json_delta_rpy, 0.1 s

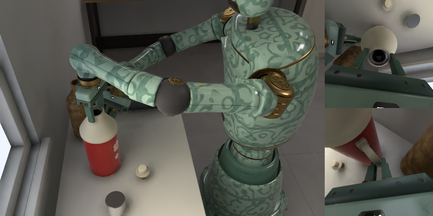R 621 58 840, 38 58 -72, 84 -55 0, 13. L 625 158 992, -1 -1 -100, 35 94 -1, 56. Base. Camera 441 942 1688, -3 -75 -66, -100 4 0

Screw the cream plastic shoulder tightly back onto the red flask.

{"right": {"grip": 0.00}, "left": {"position": {"x": -0.1, "y": 0.4, "z": -0.2}, "rotation": {"roll": -0.2, "pitch": 0.1, "yaw": -12.3}, "grip": 0.42}}
